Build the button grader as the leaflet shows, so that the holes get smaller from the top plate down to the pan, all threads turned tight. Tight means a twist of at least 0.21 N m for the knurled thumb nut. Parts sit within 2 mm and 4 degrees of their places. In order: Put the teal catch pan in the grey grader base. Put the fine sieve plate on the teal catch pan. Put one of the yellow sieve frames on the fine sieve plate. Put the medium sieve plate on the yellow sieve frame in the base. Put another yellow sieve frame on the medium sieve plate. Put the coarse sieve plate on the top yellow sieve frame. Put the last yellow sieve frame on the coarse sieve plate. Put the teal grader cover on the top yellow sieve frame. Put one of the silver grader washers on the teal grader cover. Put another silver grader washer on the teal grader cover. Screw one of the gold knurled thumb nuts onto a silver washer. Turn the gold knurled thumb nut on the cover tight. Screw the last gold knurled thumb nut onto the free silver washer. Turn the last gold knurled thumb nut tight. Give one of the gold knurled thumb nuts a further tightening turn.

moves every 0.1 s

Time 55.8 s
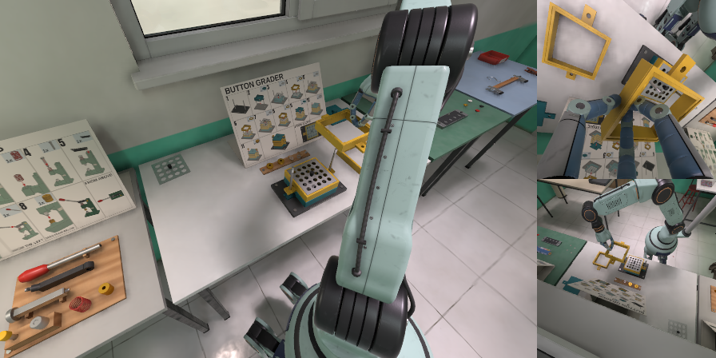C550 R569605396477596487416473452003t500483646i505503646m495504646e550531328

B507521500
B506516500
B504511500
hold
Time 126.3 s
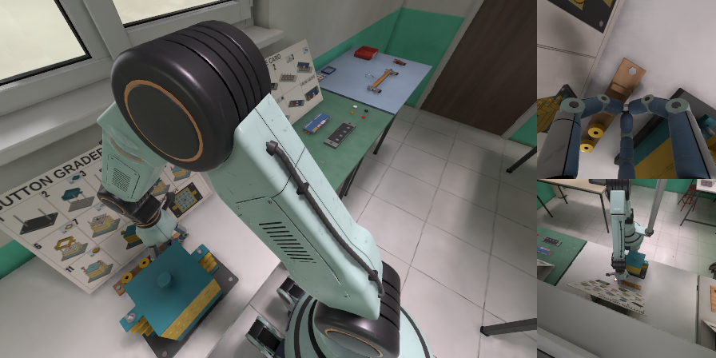C550 R427650311501600499578499438010t500487633i510505633m488507633e484527292

R503464498
R506457497501500500500
R510453495
R514453493500500500500
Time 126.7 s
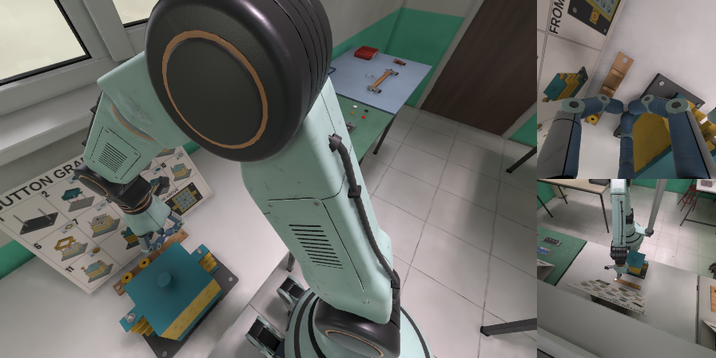C550 R431631309500600500578500438009t500487633i510505633m488507633e495519287

R518456491
R522458489
R528462485500500500500t500503498i495498497
R533468483
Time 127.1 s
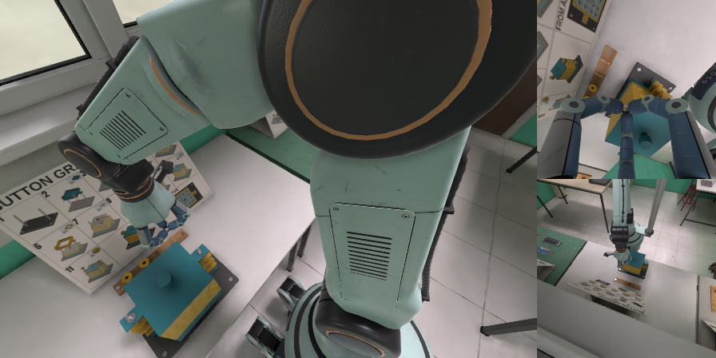C550 R442613304499600501578501438009t500487633i510506633m488507633e513511280

R537479481
R538490480
R532504483
R523515488500500500500
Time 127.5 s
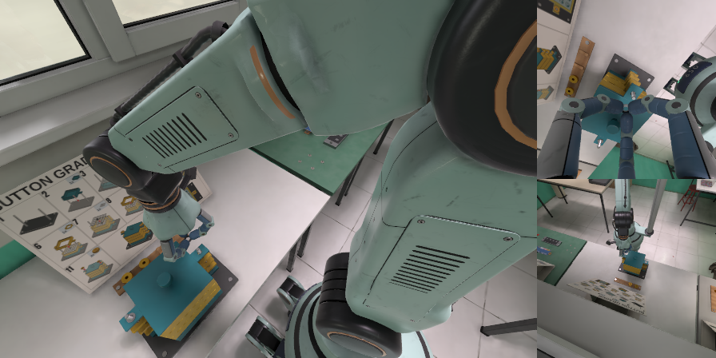C550 R457611297499600501578501438009t500487633i510506633m488507634e530508275

R513518493
R505515497
R501509500
hold
